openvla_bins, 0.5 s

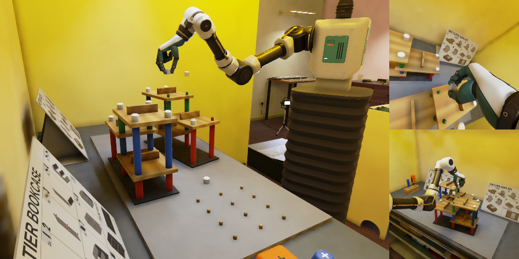R -106 -238 1047, -1 96 30, -100 -1 2, 11, tips 14 34 124, 25 58 126, 6 61 125, -10 41 57, -22 41 53. Base. Camera 450, 1 -96 -30

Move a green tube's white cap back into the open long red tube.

141 117 117 128 125 128 0 128 128 128 128 128 128 128 128 128 127 129 127 128 128 127 128 128 128
